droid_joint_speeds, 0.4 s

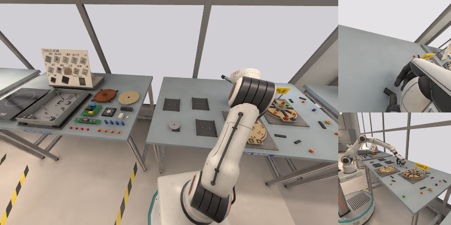R joints 35 36 78 -43 43 41, 649 -479 20, 0 -1 -100, 40 -92 1, 12, tips 24 43 155, 24 91 157, 9 61 105, -14 57 93, -30 55 85. Torso joints 424. Base. Head -8 47. Camera 21 144 631, 68 -9 -73, -14 -99 0

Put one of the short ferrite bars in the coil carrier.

[0.01, 0.05, 0.02, -0.01, -0.06, 0.08, 0.91, 0.000, 0.000, 0.000, 0.000, 0.000, 0.000, 0.000, 0.000, 0.000, 0.000, 0.000, 0.000, 0.000, 0.000, 0.000, 0.000, 0.000, 0.000, 0.000, 0.00, 0.00]
